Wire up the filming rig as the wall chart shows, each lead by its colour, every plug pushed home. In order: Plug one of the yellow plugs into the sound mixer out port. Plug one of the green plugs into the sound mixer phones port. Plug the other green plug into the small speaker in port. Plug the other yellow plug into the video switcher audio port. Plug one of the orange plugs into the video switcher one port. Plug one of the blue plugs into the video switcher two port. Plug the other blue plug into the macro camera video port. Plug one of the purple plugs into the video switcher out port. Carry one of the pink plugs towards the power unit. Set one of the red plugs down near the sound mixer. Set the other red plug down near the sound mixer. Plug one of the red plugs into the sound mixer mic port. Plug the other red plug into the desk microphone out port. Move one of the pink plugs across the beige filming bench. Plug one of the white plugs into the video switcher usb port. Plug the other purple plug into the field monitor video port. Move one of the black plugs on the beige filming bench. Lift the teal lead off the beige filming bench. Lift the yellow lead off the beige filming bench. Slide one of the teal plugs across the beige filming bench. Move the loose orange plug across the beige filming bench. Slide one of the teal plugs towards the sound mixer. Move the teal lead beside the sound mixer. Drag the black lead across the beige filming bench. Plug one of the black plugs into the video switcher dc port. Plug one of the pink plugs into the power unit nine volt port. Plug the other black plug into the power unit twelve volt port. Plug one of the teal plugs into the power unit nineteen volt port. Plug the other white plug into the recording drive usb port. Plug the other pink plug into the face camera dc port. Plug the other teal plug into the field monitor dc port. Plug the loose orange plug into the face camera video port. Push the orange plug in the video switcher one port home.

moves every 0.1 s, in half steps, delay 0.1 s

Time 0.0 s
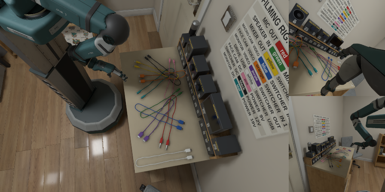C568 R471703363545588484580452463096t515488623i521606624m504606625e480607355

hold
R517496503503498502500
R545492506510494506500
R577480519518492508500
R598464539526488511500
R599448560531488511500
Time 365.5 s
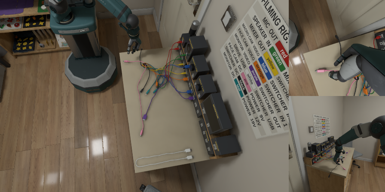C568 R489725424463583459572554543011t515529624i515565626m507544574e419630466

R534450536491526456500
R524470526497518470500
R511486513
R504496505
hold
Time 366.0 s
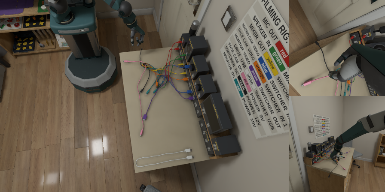C568 R496716431480589459591533526011t515529624i515565626m507544574e409621474

hold
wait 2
B506500500
B516500500
B528500501
B539500503
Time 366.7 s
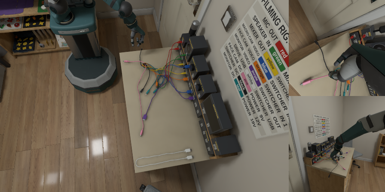C568 R496715428480589458590533527011t515529624i515565626m507544574e409621471

B549500504
B557500504
B563500504
B567500504
B569500504
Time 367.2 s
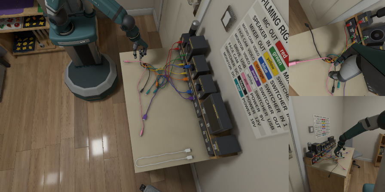C568 R501716404480589458590533527011t515529624i515565626m507544574e413621446

B569500504
B566501505
B561501504
B554500502
B545500500
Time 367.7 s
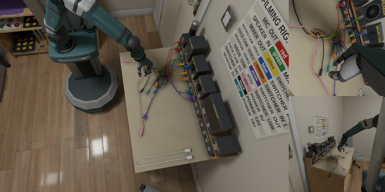C568 R508716372481589458590533529011t515529624i515565626m507544574e419621413

B536500502
B524500502
B512500501
B507500500
B512500499
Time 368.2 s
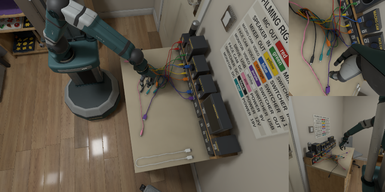C568 R511716356481589458590533529011t515529624i515565626m507544574e422621397

B524500498
B536500498
B546500499
B554500499
B561500498
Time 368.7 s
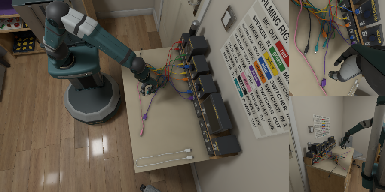C568 R513716342481589458590533529011t515529624i515565626m507544574e425621383

B566500498
B569500498
B569500498
B567500498
B562500498
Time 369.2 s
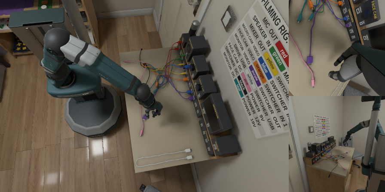C568 R518716307480589458590533529011t515529624i515565626m507544574e430621349

B556500498
B548500498
B539500499
B527500499
B516500500
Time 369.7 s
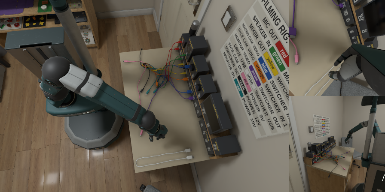C568 R522716279480589459590533528011t515529624i515565626m507544574e435621322

hold
hold
hold
hold
hold
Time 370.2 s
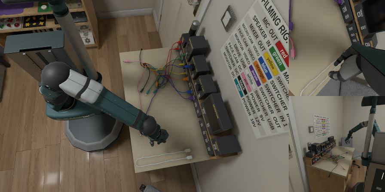C568 R523716276480589458590533528011t515529624i515565626m507544574e435621318

R509504496505516491500t500498500i500502500
R521510492510534483500
R534516485516552472500t500498500
R542520483522566462500
R545524482527572458500
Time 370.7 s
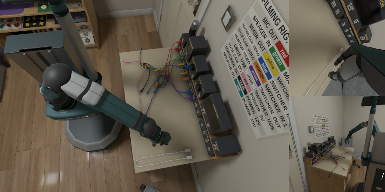C568 R527718274482593469597522509013t515527624i515567626m507544575e437622316

R543524481531570455500
R542526480533568452500
R541528482536566450500
R541530482539564449500
R541530482543560446500
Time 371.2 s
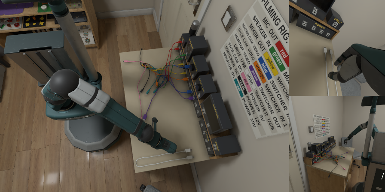C568 R540724271512599501586490451014t515526624i515567626m507544575e441626313

R541532482544556445500
R540534484547554444500
R540536484549548443500
R537534484548542445500
R529528487540532456500
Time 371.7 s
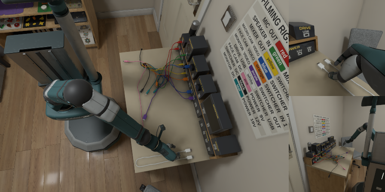C568 R553732268561577521544488411014t515526624i515567626m507544575e450634308

R519520491527520470500
R509510496515510483500
hold
hold
hold
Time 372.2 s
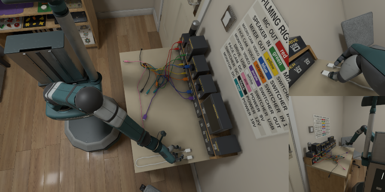C568 R558735266581554523527500404014t515526624i515567626m507544575e456641305

R517510503500498500500
R534522506500496500500
R543532509500496500500
R542534511500496500500
R533530508498496499500
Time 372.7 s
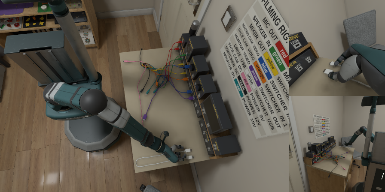C568 R564739267580554525529501404014t515526624i515567626m507544575e460646305

R520526505
R508514502
R502504501500500500500
Ri500501500
hold
Rt499506500i500495500
Rt499505500
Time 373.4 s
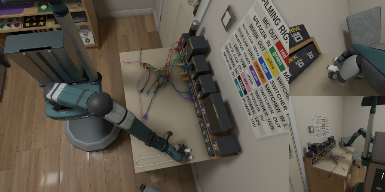C568 R569744269580554526531500405014t516526624i515567625m507544575e464652305

Rt499505500i500495500
Rt499505500i500494500
Rt499505500i500494500
Rt500506498i501493498m500500499
Rt501518494i503483493m500500497
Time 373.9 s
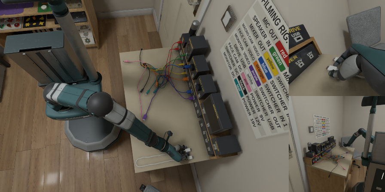C568 R569744268580554526531500405006t516531625i515561626m507544575e464652305

Rt502528488i505473487
Rt503530487i506472486m500500497
Rt502531486i505471486m500500497
Rt501524491i504476490m500500497
Rt501520493i504480492m500500497
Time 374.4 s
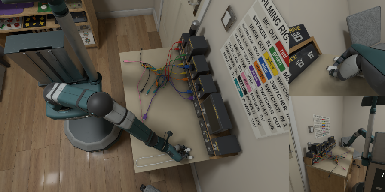C568 R569745269580554526531500405004t516533624i516560625m507544571e464652305

R498498499t500514496i502485495m500500497
R497484498m500500497
R492466498m500500497
R492452498t502515495m500500497
R492450498i502485495m500500497
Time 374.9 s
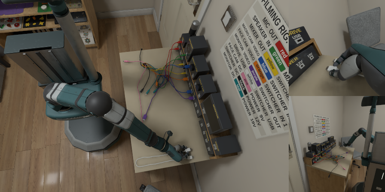C568 R568741268580554526531500405005t515533625i516560626m507544566e462649305

R495454497500500500500
R497460498
R497476501
hold
hold
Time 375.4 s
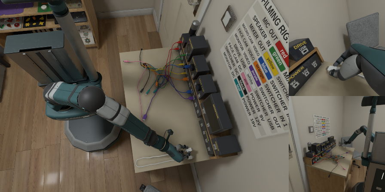C568 R567731268580555525531500405004t515533624i515561626m507544563e458642307

hold
R481476496500502500500
R464454495500504500500
R455446494500504500500t502516495i503483494m500501500
R463456497500504500500
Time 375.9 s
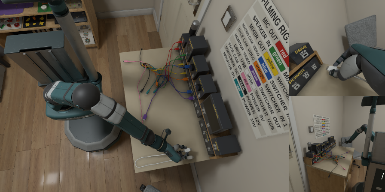C568 R562725267580554524529500404004t515533624i515561626m507544563e454638307

R479474497t503519493i504480492
Rt502514496i502485495m500500499
hold
hold
hold
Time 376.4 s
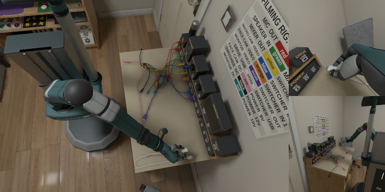C568 R558720266581554523528500404005t516533625i516560626m507545562e449633309

hold
B496500500
B488500500
B477500500
B467500500
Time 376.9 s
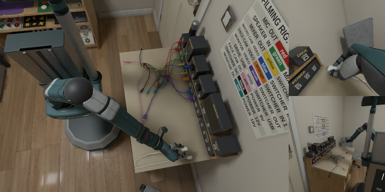C568 R558721269581554523528500404005t516533625i515560626m507545562e449633311

R499498502 B457500501
B449500501
B442500501
B437500500
B432500500
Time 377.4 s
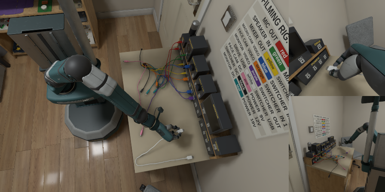C568 R554720295581554523528500404005t516533625i515560626m507545562e445633334

B429500501
B429500501
B430500501
B433500500
B437500501
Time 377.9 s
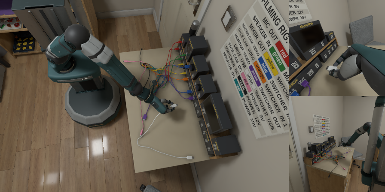C568 R548720331581554524528500404005t516533625i515560626m507545562e439633369

B443500501
B450500501
B459500500
B468500500
B479500500
